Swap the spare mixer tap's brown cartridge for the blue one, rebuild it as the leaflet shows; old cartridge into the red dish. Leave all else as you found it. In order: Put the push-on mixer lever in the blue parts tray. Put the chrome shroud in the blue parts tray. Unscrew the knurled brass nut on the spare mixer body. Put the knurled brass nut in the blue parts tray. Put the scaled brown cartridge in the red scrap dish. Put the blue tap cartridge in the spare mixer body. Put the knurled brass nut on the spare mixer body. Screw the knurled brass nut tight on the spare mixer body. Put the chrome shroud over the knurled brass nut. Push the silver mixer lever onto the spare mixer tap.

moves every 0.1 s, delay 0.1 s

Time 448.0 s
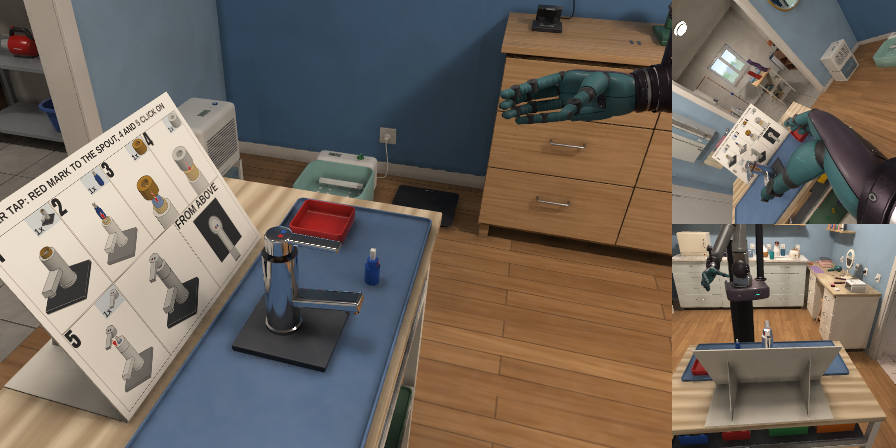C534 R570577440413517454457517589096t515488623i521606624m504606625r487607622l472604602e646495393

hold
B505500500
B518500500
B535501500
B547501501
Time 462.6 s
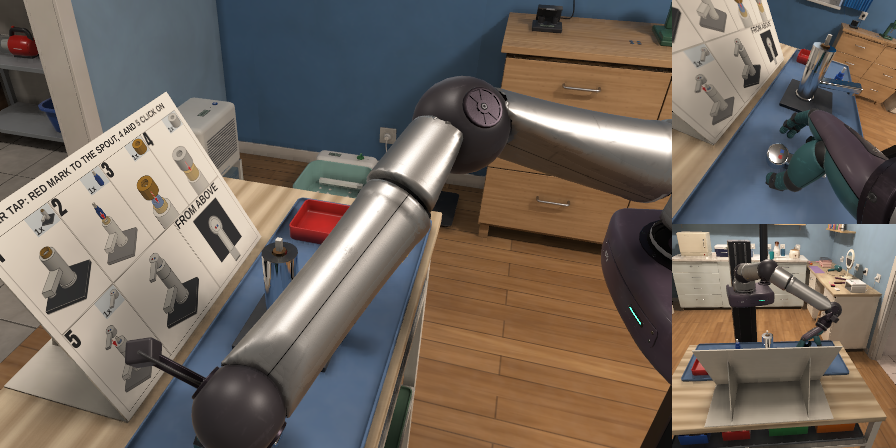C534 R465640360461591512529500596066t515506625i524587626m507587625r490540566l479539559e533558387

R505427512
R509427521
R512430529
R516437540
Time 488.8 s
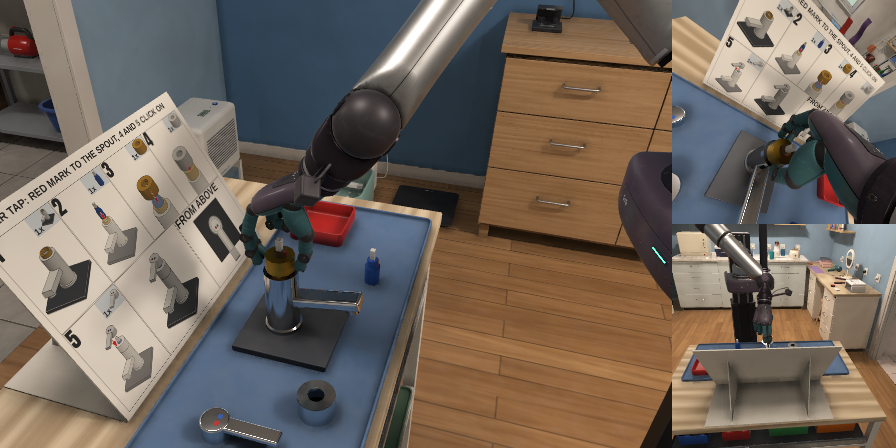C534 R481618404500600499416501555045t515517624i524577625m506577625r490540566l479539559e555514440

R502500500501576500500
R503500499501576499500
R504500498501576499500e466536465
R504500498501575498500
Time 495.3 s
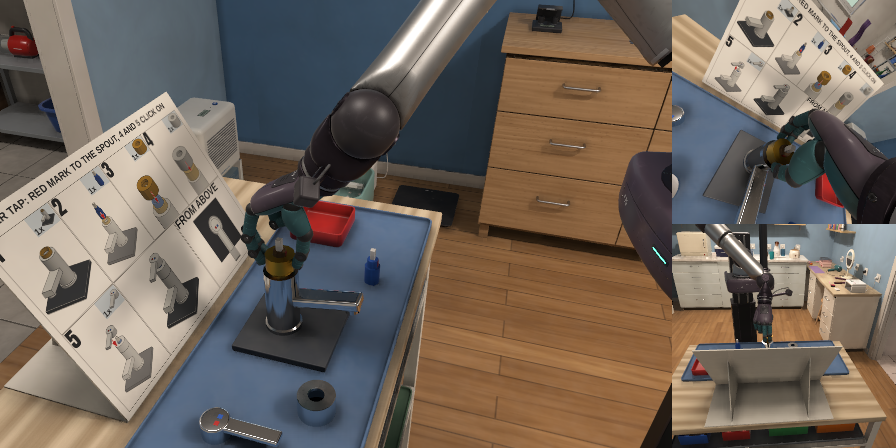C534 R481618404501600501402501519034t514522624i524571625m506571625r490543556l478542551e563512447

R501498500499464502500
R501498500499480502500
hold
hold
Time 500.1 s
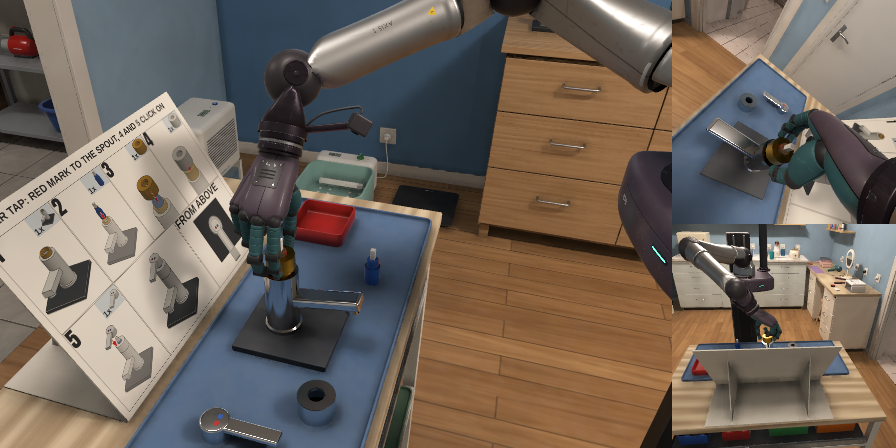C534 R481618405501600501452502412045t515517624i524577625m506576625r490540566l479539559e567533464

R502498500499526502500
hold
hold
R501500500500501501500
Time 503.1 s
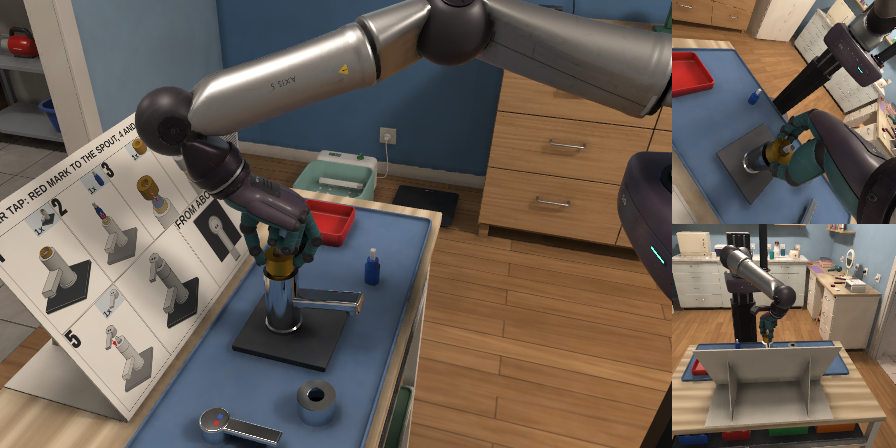C534 R481617404499600499594501533033t516523624i524571625m506571625r490541557l478541551e535540422

R501497500501424500500
R501497500501424500500
R501497500502424500500
R501497500501424500500
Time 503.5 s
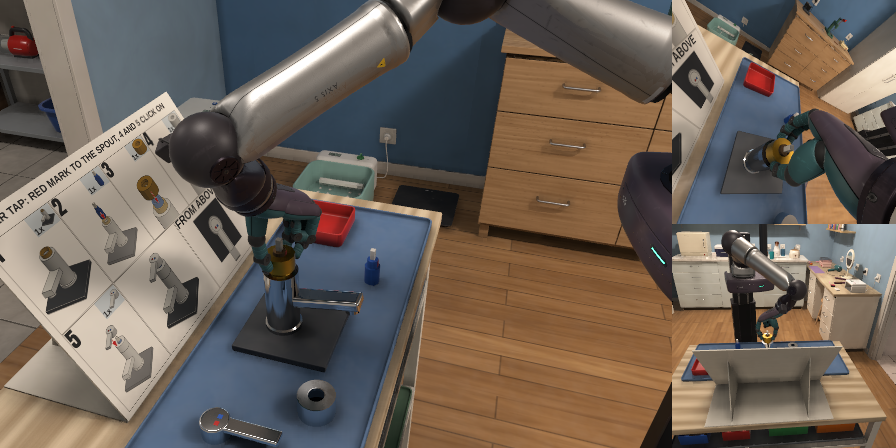C534 R481617404500600499541501591033t516523624i524571625m506571625r490543556l478542551e540528424

R501497500501424501500
R502497500500424501500
R502497499500424501500
R502497499501424500500
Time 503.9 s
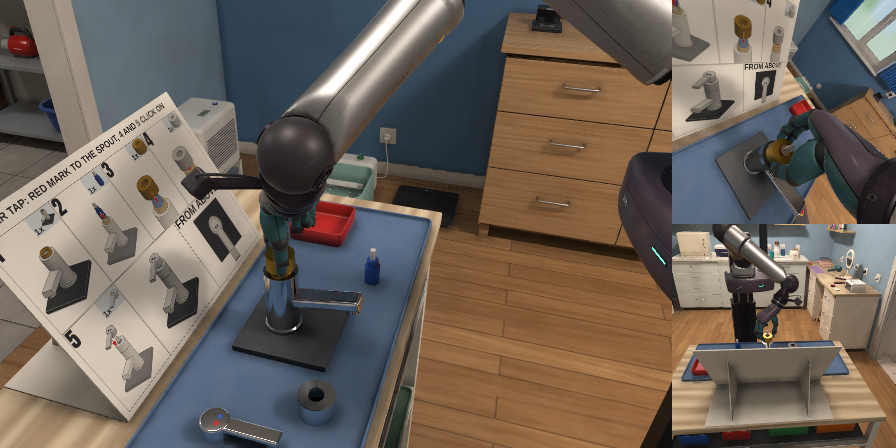C534 R481617404500600500462500593033t514522624i524570625m506571625r490543556l478542551e549516433

R502497499501425500500e541483544
R502497500500426500500
R502496500500428501500
R502496500499436501500e531498533
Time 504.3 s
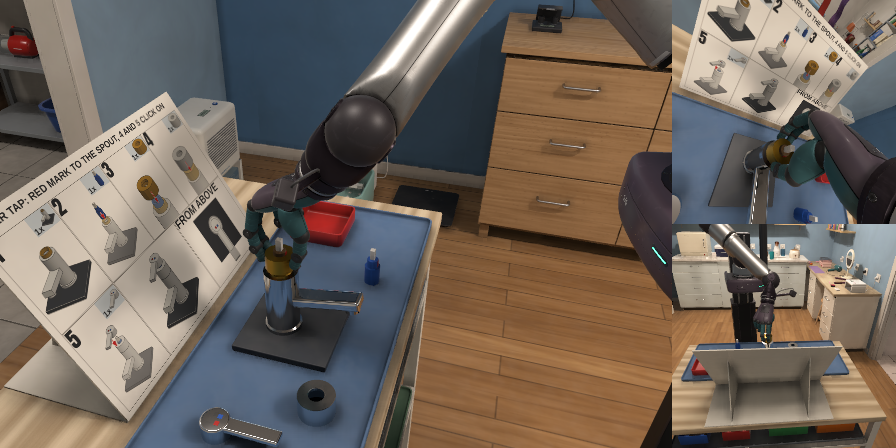C534 R481617404501600501407501537033t514523624i524571625m506571625r490543556l478542551e562512445

R502497500499447501500e523503526
R501497500499464501500
hold
hold
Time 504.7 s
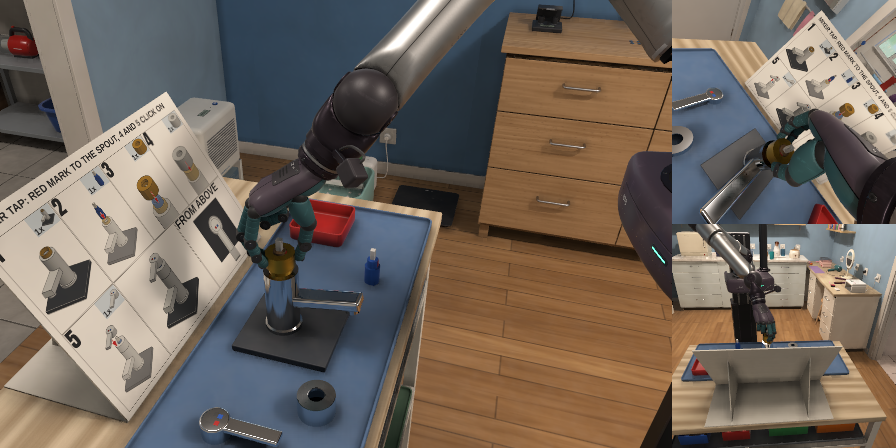C534 R481617404501600501402501482033t514523624i524571625m506571626r490543556l478542551e567512452

R500499500499497501500
hold
hold
hold
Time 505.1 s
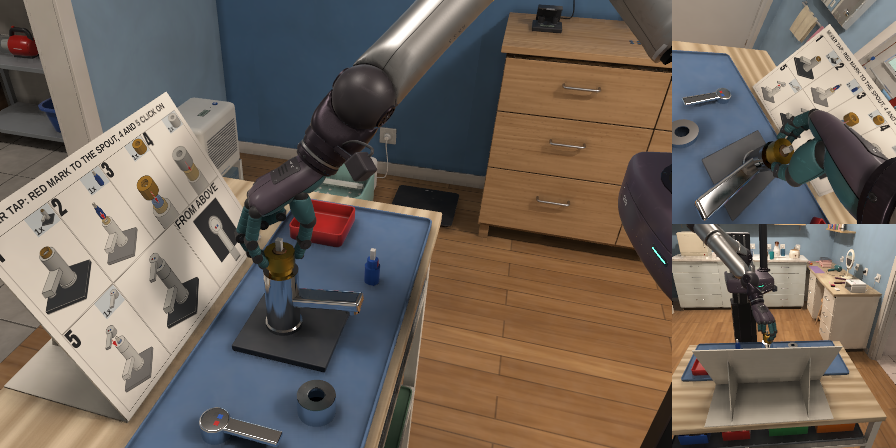C534 R481616404500600500402500478033t514523624i524571625m506571626r490543556l478542551e568513453

R501489500
R501477500500501500500
R501458499500503500500
R502445497500506500500
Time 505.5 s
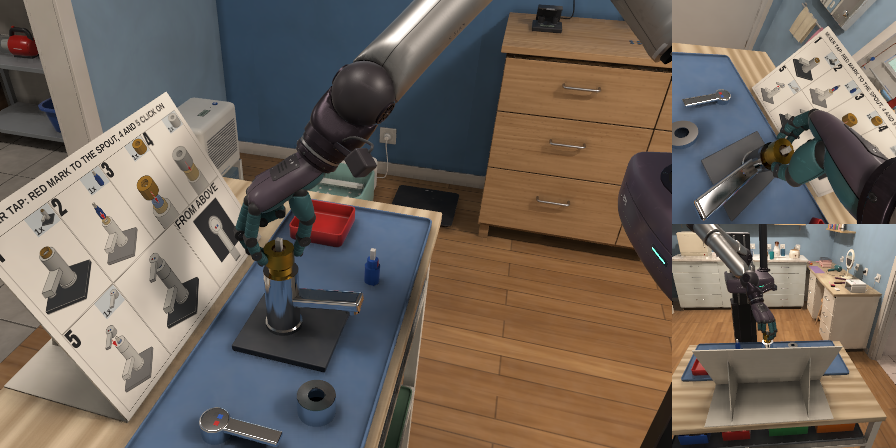C534 R481613404499600500402500478033t514523624i524571625m506571626r490543556l478542551e570510452

R500435490500512500500
R499435481500518500500
R496445467500523500500
R495461456500525500500t503521494m500488496
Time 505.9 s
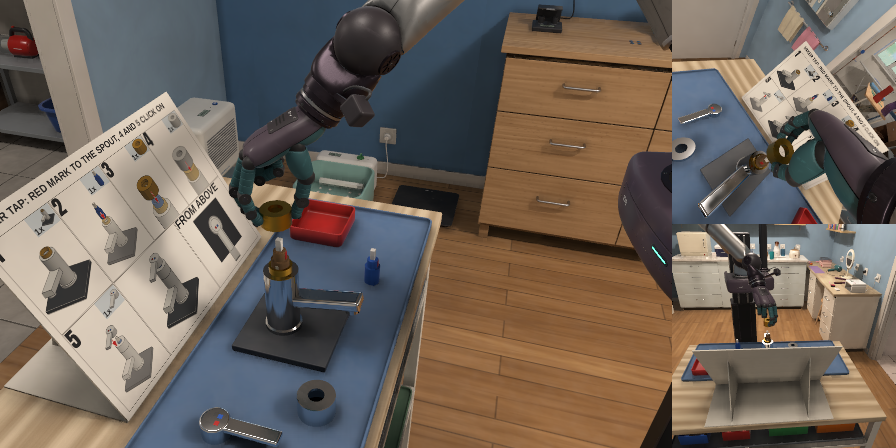C534 R480594401499600500400499491033t514523624i524571625m506571626r490543556l478542551e575499445

R493485451500526500500
R493507452500526500500
R494526458500526500500
R495538465500526501500
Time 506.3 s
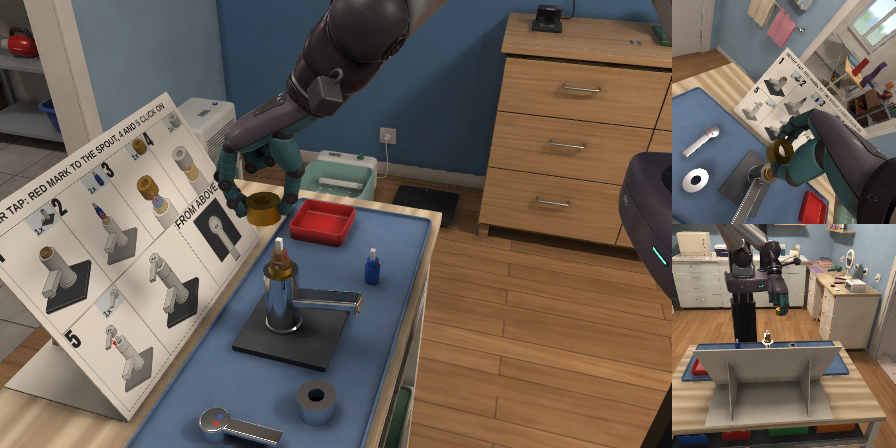C534 R478590387500600500402500519033t515523624i524571625m506571625r490543556l478542551e567495429

R497546473500527501500
R498550479500527501500
R498553484500527501500
R499555487500526500500
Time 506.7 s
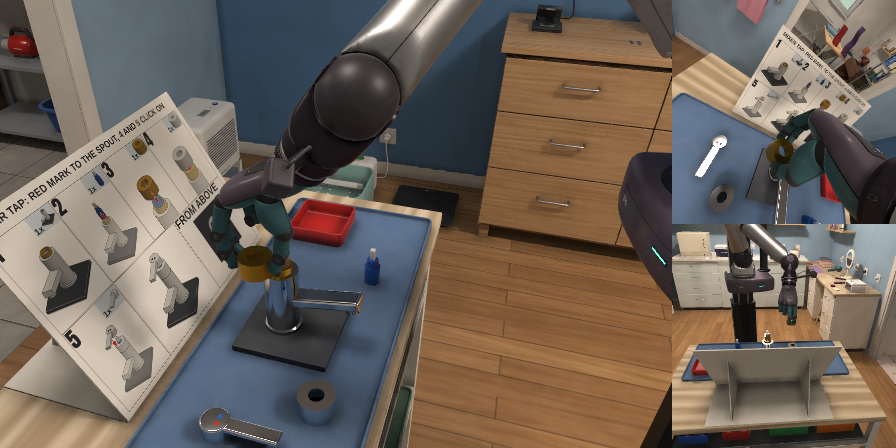C534 R477604378500600500411500546033t515523624i524571625m506571625r490543556l478542551e553503418

R499556489501526500500
R500558491500526500500
R500561493500526500500
R501564496500526501500
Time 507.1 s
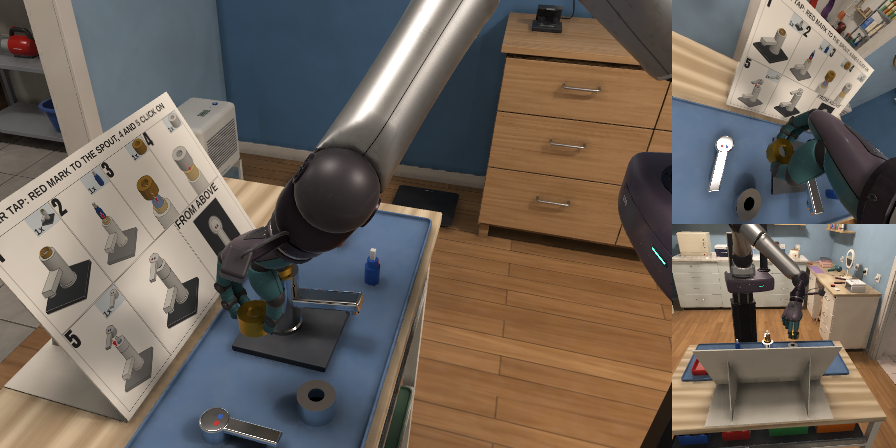C534 R476622374500600500428500569033t515523624i524571625m506571625r490543556l478542551e542516408

R501563497501524501500
R501558499501521501500
R501545500500514500500
R501531501500508500500
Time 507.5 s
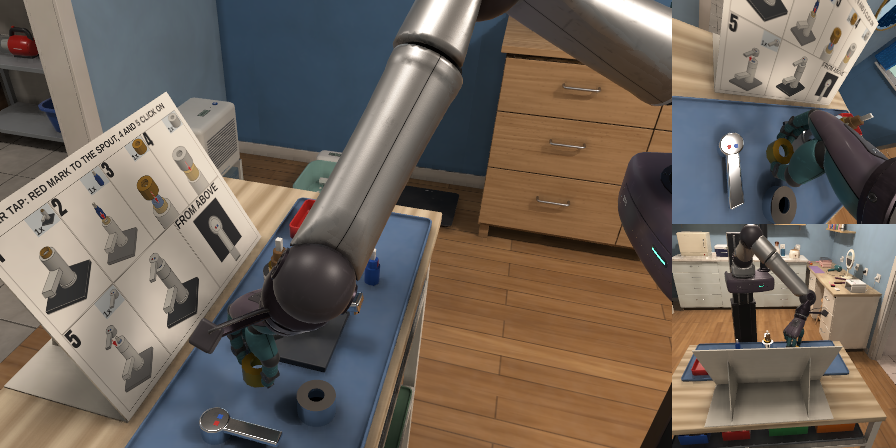C534 R476641373500600500448499585033t515523624i524571625m506571625r490543556l478542551e534531401

R501517501500504500500
R501507501
hold
hold
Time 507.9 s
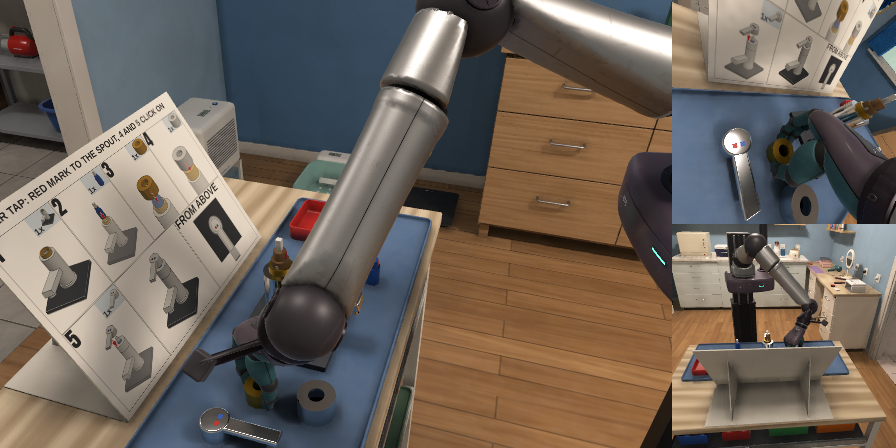C534 R476647373500600501452499588033t515523624i524571625m506571625r490543556l478542551e533535399

Rt501516496i499492498m500491497
Rt500505499i500497499m500497499
Rt500499500i500501500m500501500
Rt500497500i500503500m500503500
Rt500495500i500505500m500505500
Rt500493500i499508500m500508500r500498504l500500503
Rt500495500i499506500m500506500r500499504l500499503
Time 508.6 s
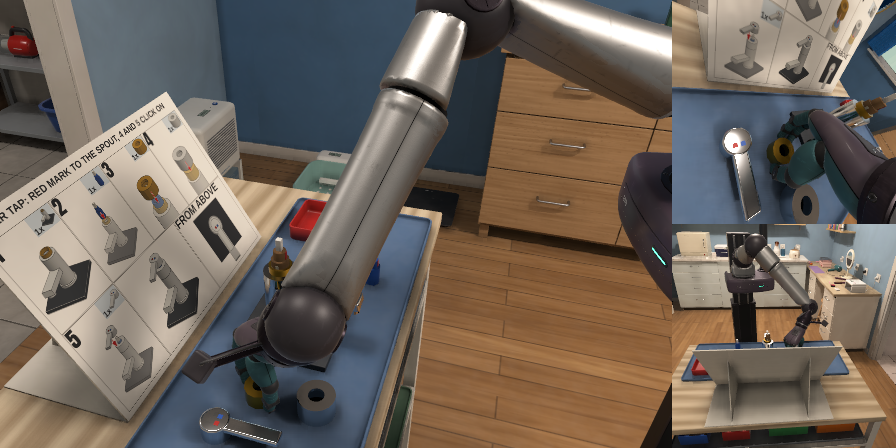C534 R476647373500600500452500588044t515517624i524576625m506576625r490542557l478541551e533535399

Ri499503500m500503500r500498507l501498506
Rl500499504
Rr500500504l500500503
R501497501r500500502l500500502
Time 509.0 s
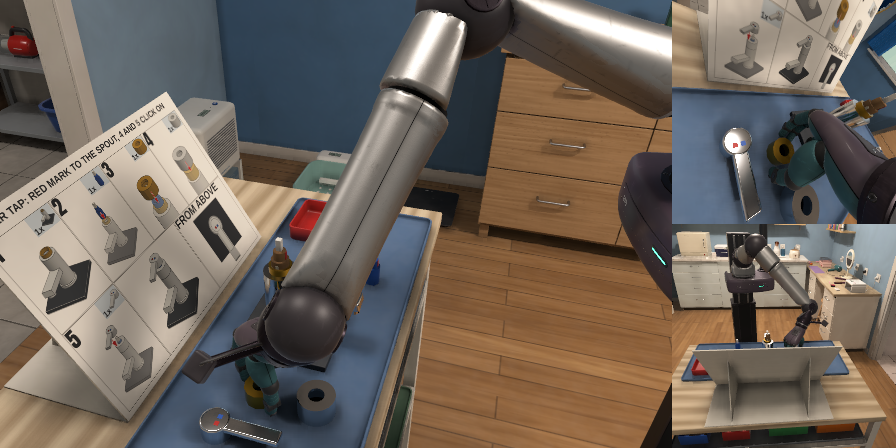C534 R476647373500600500452500588050t515514624i523579625m506580625r490541563l478540557e533535399

R501489501500502501500r500500502
R502477501500504502500
R502460502500510504500l500500501
R503447503500515506500r500500501
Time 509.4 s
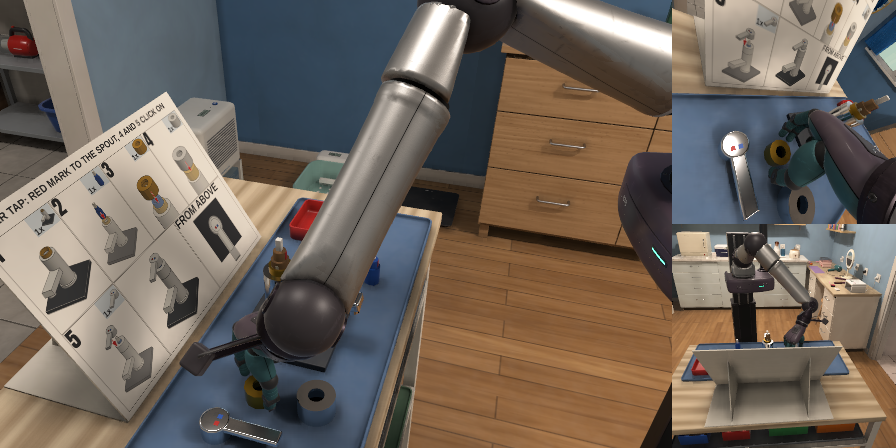C534 R476642373498600501456499590050t515514624i523579625m506580625r490541565l478540558e534531400

R503439506500519507500
R504438509500522508500l501499501
R505440513500523508500
R506443517500523508500
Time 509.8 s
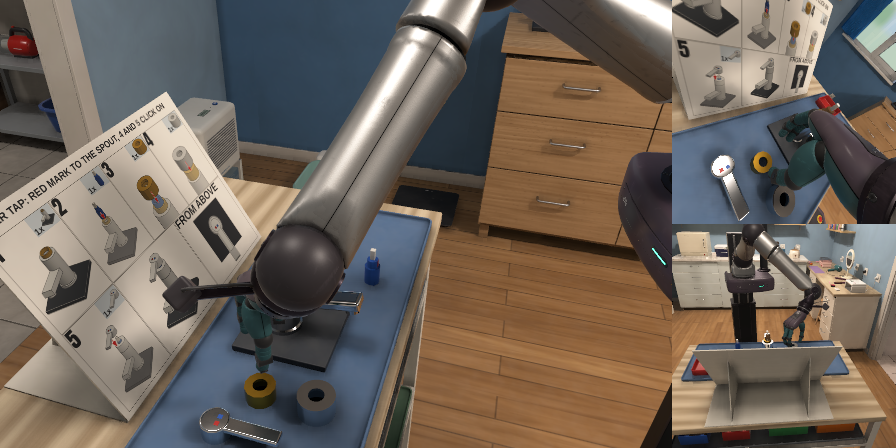C534 R476623375490599502476496597050t515514624i523579625m506580625r490541566l479539560e539521401

R507447523500523508500
R508451529500523508500
R509459538500524508500
R510467546500523508500
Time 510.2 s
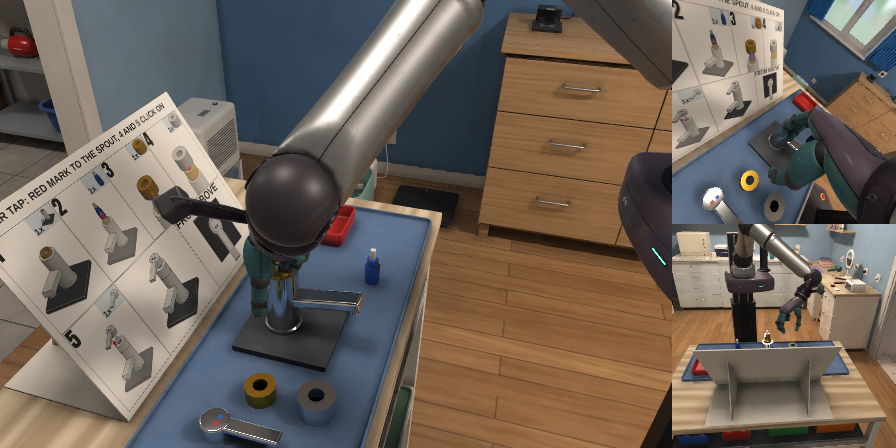C534 R478608383482598505502495600050t515514624i523579625m506580625r490541566l479539560e544512404

R511480551500522508500
R511492552500519507500e511490524
R509501545500515506500e506496521
R507505535500511504500
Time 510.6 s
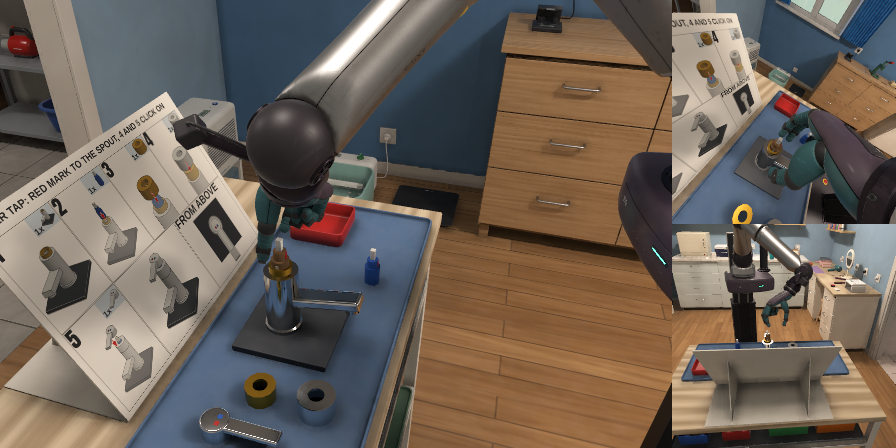C534 R481603399476597510523496597050t515514624i523579625m506580625r490541566l479539560e548507411

R505505521
hold
hold
hold
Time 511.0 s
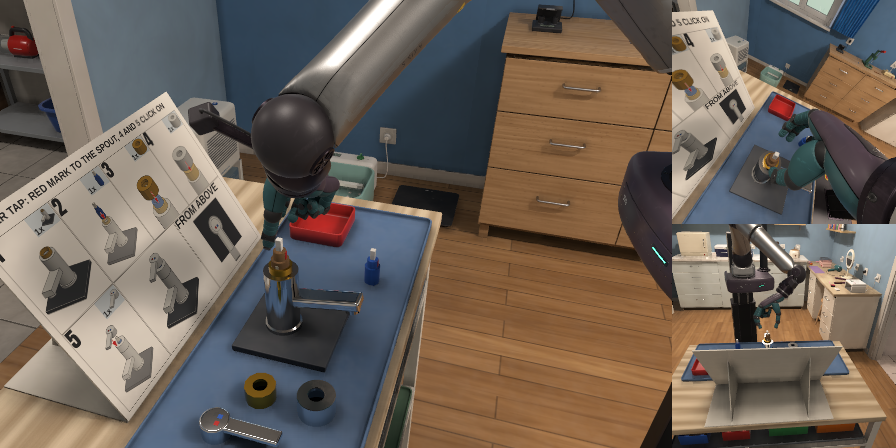C534 R481605404474596511529497596050t515514624i523579625m506580625r490541566l479539560e548507413

hold
R501499501
hold
R501499502
R501498502
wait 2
R501499501
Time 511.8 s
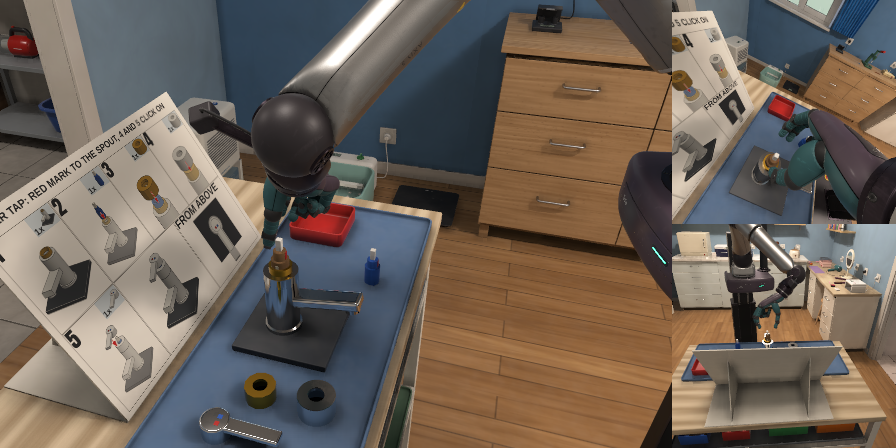C534 R481604404474596511529497596050t515514624i523579625m506580625r490541566l479539560e549507414

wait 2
R501504501t500505500i500495500m500495500
R501508501
R501512501500501500500t500505500i500495500m500495500
R501514502t500504500i500495500m501495500
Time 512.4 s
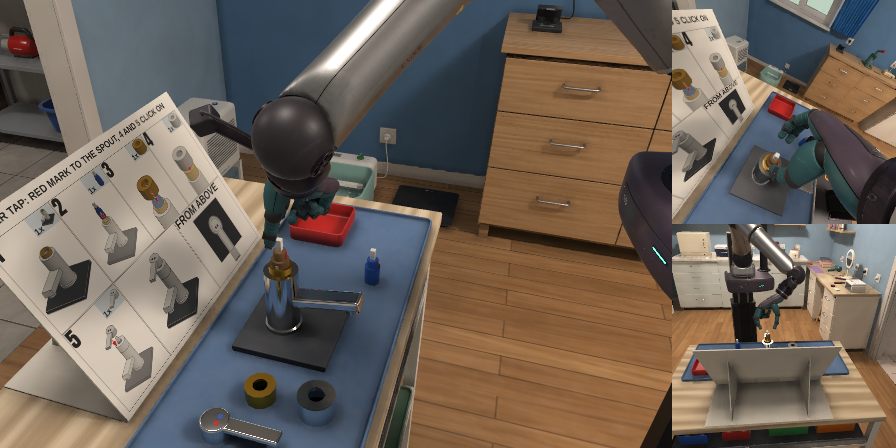C534 R481606404475596511529496596041t515519624i523575625m506575625r490541566l479539560e548508413

R501515502t500504500i500495500m501495500
R501515501i500495500m500495500
R501514501t500504500i500495500m500495500
R501512501t500504500i500495500m500495500
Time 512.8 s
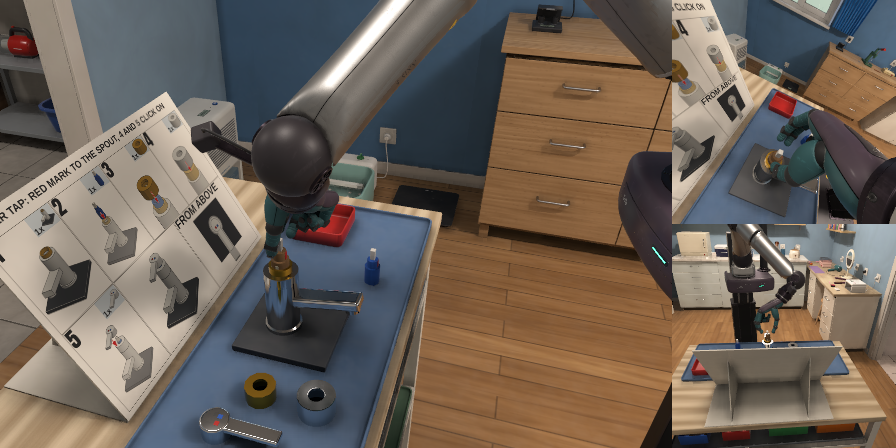C534 R481611405475596511530496595031t515522624i523569625m506569625r490541566l479539560e546511413

R501510501t500504500i500495500m500495500
R502509501t500504500i500495500m500495500
R501507500t500504500i500495500m500495500
Rt500504500i500495500m500495500
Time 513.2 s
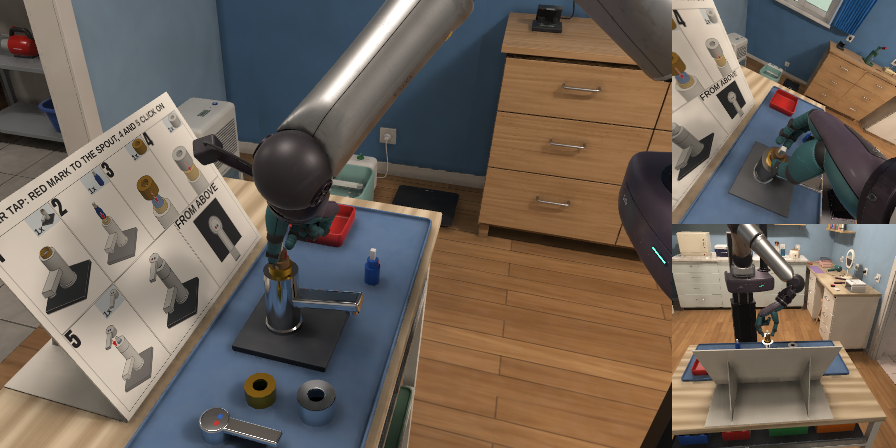C534 R481614405475596512530496595021t515527624i523563625m506563626r490541566l479539560e545513413

R501502500t500504500i500495500m500494500
Rt500504500i500495500m500494500
Rt500504500i500495500m500499500
Rt499500500i500494500
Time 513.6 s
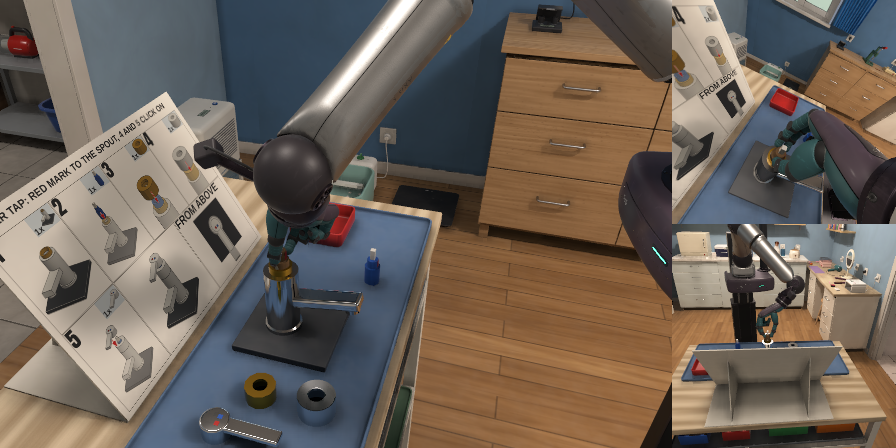C534 R481615405475596512530496595014t515530625i524557626m507559626r490541566l479539560e544513413

Rt500504499i500498499m500497498
R501499500t500508498i499497498m499494498r500500498l500500498
R501492500t501512497i499496498m499493498r500500497l500500497
R501484501t501512496i499495498m499492497l501500497
